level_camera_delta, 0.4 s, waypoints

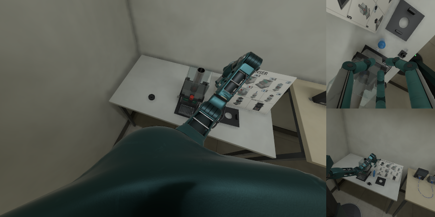R 368 530 449, -1 100 4, -30 3 -95, 30, tips 0 -23 153, 20 11 152, -20 11 153. Base. Camera 792, 0 88 47, 100 0 0

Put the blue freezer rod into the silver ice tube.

R520566503495499499501t500500500i500500500m499500500 B500500500
